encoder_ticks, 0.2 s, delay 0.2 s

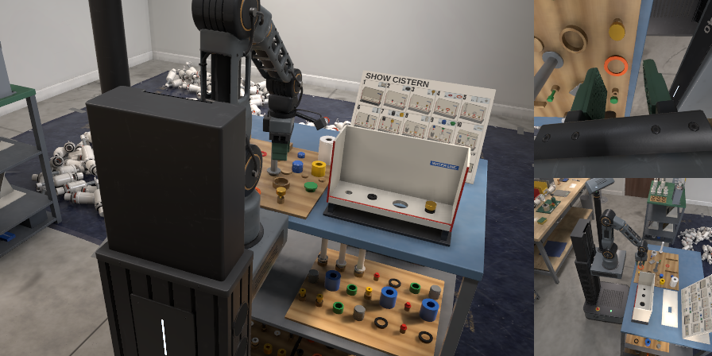R joints 6 -7 140 -1 47 73, 326 -29 171, -1 -1 -100, -98 -20 1, 44. Torso joints 483. Base. Camera -730 -365 701, 83 29 -48, 35 -94 3
2113,1966,3642,2038,2587,2884,44,483,0,0,2048

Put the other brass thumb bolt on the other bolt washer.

2094,2134,3677,2042,2384,2896,44,483,0,0,2048
